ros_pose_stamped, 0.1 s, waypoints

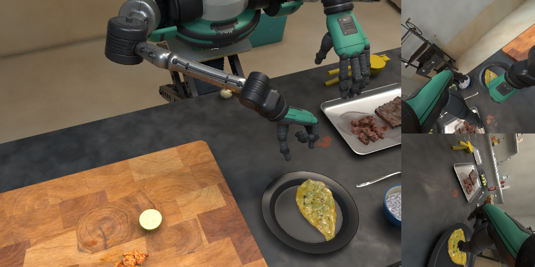R 640 -6 99, 45 8 -89, -20 98 -1, 37, tips 15 11 124, 15 83 125, 6 44 74, -10 40 66, -21 39 60. L 607 55 287, 0 0 -100, -100 0 0, 96, tips 15 12 123, 21 -106 124, 4 -106 125, -13 -107 122, -28 -104 102. Camera 1216 -484 935, -63 24 -74, 34 94 1
right_pose: {position: {x: 0.6402, y: -0.0063, z: 0.0991}, orientation: {x: -0.100, y: 0.967, z: 0.017, w: 0.235}}
right_gripper: {position: 0.0374}
right_thumb: {thumb_x: 0.0152, thumb_y: 0.0108, thumb_z: 0.1242}
right_index: {index_x: 0.0148, index_y: 0.0826, index_z: 0.1250}
right_middle: {middle_x: 0.0063, middle_y: 0.0439, middle_z: 0.0743}
right_ring: {ring_x: -0.0097, ring_y: 0.0398, ring_z: 0.0660}
right_little: {little_x: -0.0209, little_y: 0.0387, little_z: 0.0596}
left_pose: {position: {x: 0.6066, y: 0.0554, z: 0.2874}, orientation: {x: 0.707, y: -0.707, z: 0.000, w: 0.001}}
left_gripper: {position: 0.0960}
left_thumb: {thumb_x: 0.0151, thumb_y: 0.0120, thumb_z: 0.1231}
left_index: {index_x: 0.0211, index_y: -0.1057, index_z: 0.1242}
left_middle: {middle_x: 0.0040, middle_y: -0.1062, middle_z: 0.1253}
left_ring: {ring_x: -0.0125, ring_y: -0.1069, ring_z: 0.1215}
left_little: {little_x: -0.0281, little_y: -0.1044, little_z: 0.1022}

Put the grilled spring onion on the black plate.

right_pose: {position: {x: 0.4742, y: -0.0181, z: 0.0969}, orientation: {x: -0.408, y: 0.887, z: 0.085, w: 0.196}}
right_gripper: {position: 0.0381}
right_thumb: {thumb_x: 0.0154, thumb_y: 0.0098, thumb_z: 0.1240}
right_index: {index_x: 0.0149, index_y: 0.0828, index_z: 0.1252}
right_middle: {middle_x: 0.0063, middle_y: 0.0432, middle_z: 0.0737}
right_ring: {ring_x: -0.0098, ring_y: 0.0398, ring_z: 0.0655}
right_little: {little_x: -0.0206, little_y: 0.0386, little_z: 0.0597}
left_pose: {position: {x: 0.6063, y: 0.0555, z: 0.2877}, orientation: {x: 0.707, y: -0.707, z: 0.000, w: 0.000}}
